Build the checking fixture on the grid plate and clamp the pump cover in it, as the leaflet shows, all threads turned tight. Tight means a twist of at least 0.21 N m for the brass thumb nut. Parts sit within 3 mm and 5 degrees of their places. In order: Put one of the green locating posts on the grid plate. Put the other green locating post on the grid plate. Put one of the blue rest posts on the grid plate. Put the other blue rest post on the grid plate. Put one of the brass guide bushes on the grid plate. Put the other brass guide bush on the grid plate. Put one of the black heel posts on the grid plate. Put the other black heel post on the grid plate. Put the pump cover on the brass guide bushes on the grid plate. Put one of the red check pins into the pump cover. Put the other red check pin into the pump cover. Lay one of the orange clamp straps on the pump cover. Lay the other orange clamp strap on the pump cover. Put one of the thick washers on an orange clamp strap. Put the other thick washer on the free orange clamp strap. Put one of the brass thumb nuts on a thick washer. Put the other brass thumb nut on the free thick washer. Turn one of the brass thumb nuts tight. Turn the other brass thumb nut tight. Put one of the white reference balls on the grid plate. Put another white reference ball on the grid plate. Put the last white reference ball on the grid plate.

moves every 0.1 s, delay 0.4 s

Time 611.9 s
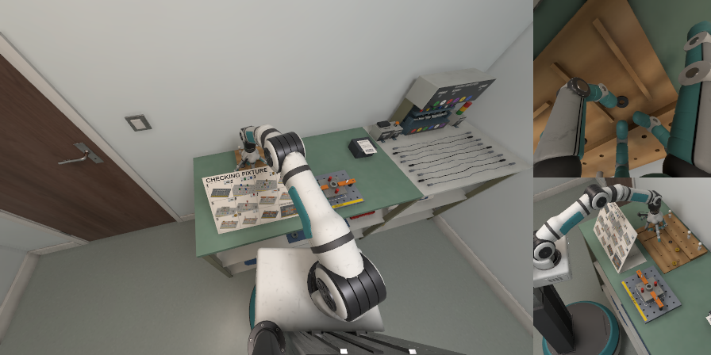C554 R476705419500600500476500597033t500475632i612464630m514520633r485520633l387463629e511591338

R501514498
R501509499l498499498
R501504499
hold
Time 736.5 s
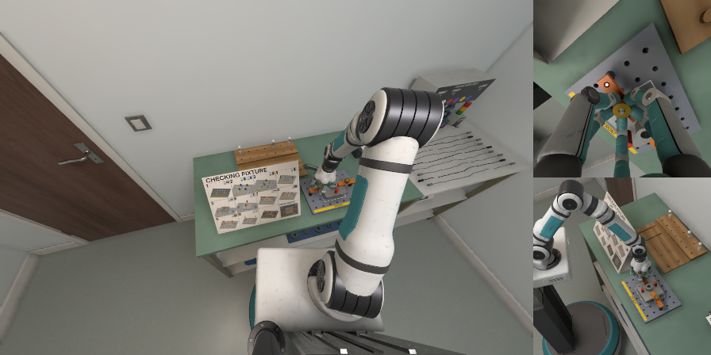C554 R567692375500600500599500517023t500481645i517494645m512515645r488516645l482494645e555547315

R501498498501552500500
R501498499501553500500
R501498499500553500500
R501498499500539500500
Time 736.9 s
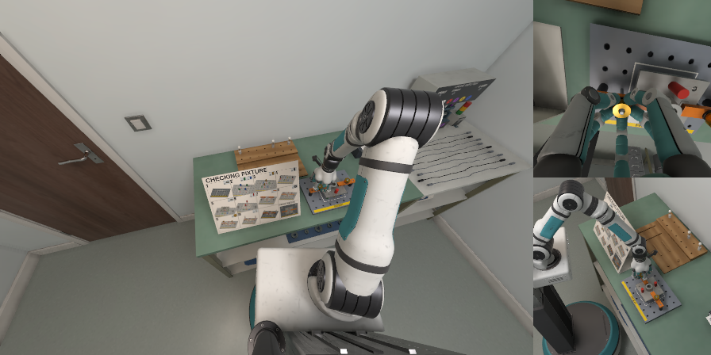C554 R567692375500600500586500450023t500481645i517494645m511515645r488516645l481494645e555547315

R501498499500517500500
Rt500509495i488505493m490491494r510489493l513504493
R500498499500500500500t500507496i491504495m492494495r508491494l510504494
Rm493494496r508492495l510504495
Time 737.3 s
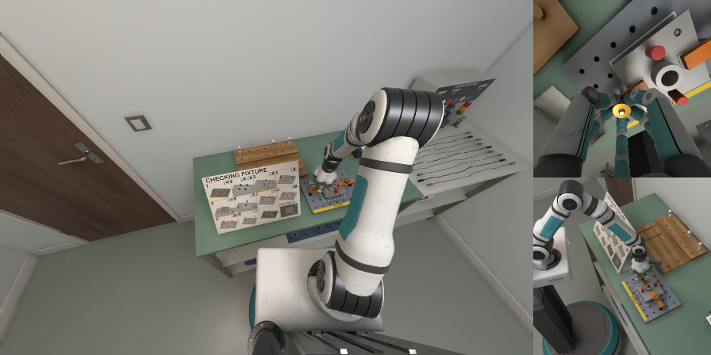C554 R568692375500600500515500401023t500481645i517494645m511515645r488516645l481494645e555547315

Rt500503499i495502498m496497498r504496498l505502498
R501498499500498500500t500501500i499500500m500499500r500499500l501500500
R501498499500496500500t500499500i500500499m500500499r500500499l500499500
R500499499500494500500i500500499m500500499r500500499l500500499
R500499499500482500500t500499499i501500499m500501499r500500499l500500499
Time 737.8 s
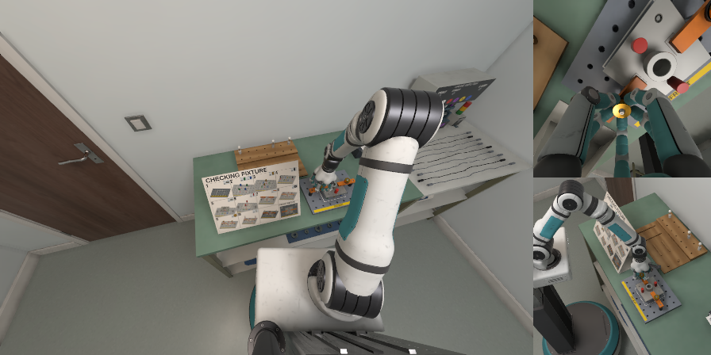C554 R567692375500600500500500400023t500481645i518494645m511516645r488516646l481494645e555547315

R500499499500463500500t500499500i501499500m501501500r499501500l499500500
R501499499500451500500t500499500i501499500m501501500l499500500
R501499499500448500500t500499500
R501499499500448500500
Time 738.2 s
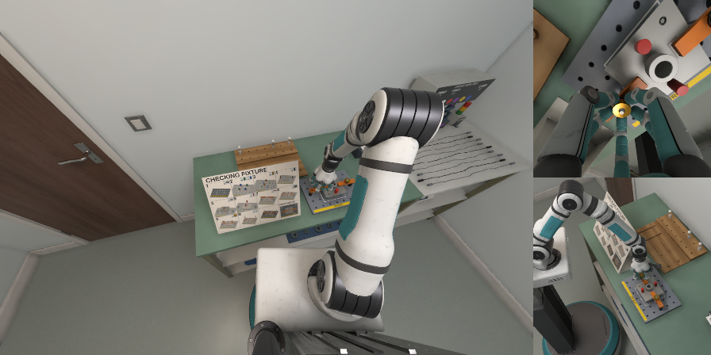C554 R567692375500600500509500400027t500479646i519494645m512517645r486517646l480493646e555547315

R500499498500448500500
R500499499500448501500m500499500r501500500
R501499499500448501500
R501499499500448500500i501500500m500500501
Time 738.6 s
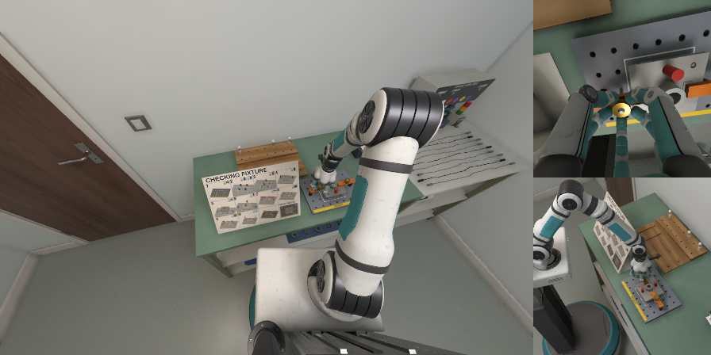C554 R568691375501600500572500431029t500478645i520493645m513518645r486518646l479492646e555547315

R500499499500448500500t500499500i502500500m500501500r500501500l499500500
R500499499500447500500
R501499499500447500500
R501499499500448500500t500499501i501499501m501501501
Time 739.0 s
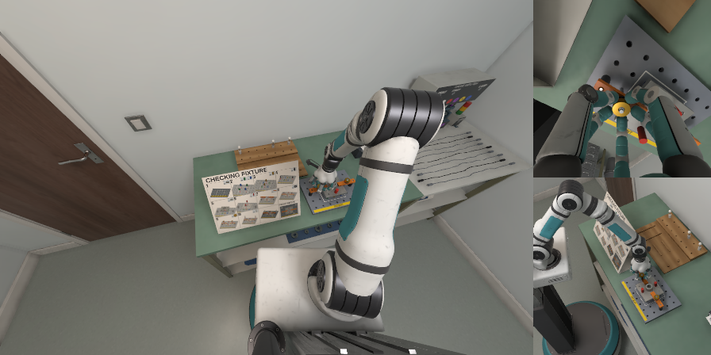C554 R568691375500600500600500502029t500478645i520493645m513517645r486518646l479493646e555547315

R500499499500448500500t500499501i501499501m501502501r499501501l499500501
R500499499500448500500t500499501i502499501m501502501
R500499499500448500500m501501501l499500501
R501499499500448500500t500499500l499500500
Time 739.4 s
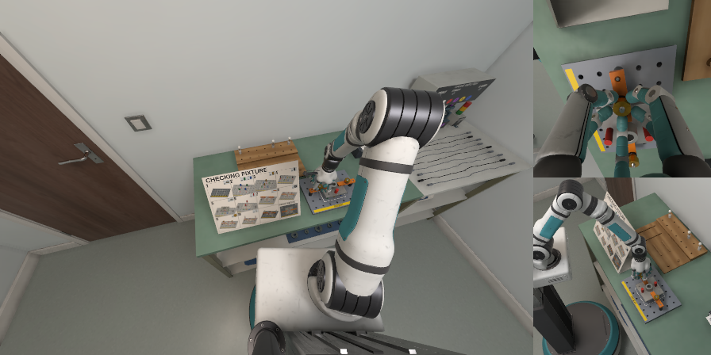C554 R568691375500600500568500573030t500477645i522493645m513518645r486519646l478493646e555547315

R501499499500448500500
R500499499500448500500
R500499499500447500500
R500499499500447500500
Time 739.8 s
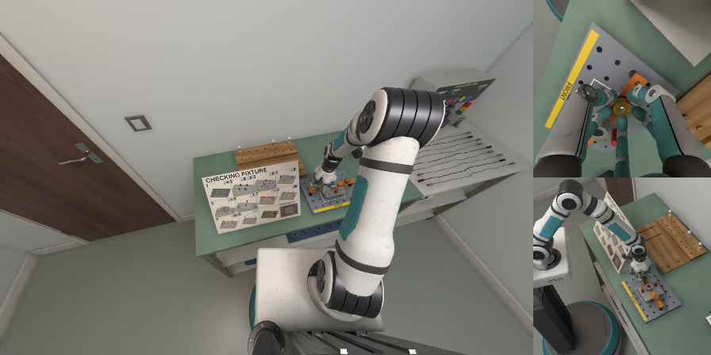C554 R567691375500600500497500600033t500476647i524492646m514520647r486520647l477492647e555547315

R501499499500448500500
R501499499500448500500
R501499499500448500500
R500499499500448500500
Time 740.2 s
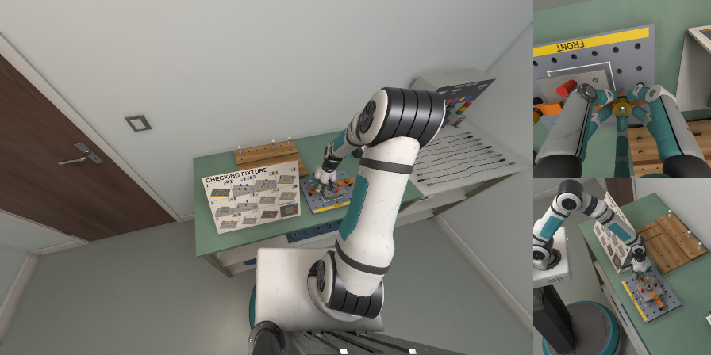C554 R567691375500600500434500575034t500475646i524492647m515520647r485520647l476492646e555547315

R500499499500448500500
R500499499500448500500
R501499499500448500500
R501499499500447500500
